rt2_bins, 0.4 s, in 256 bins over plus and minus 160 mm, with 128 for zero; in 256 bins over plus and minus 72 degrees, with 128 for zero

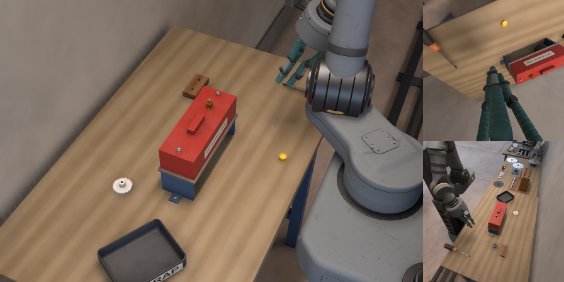R 336 -294 166, 36 9 -93, -37 93 -6, 17. Base. Camera 70 694 1059, 28 -61 -74, -91 -42 0

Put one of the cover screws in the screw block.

0 176 165 138 128 147 87 221 128 128 128
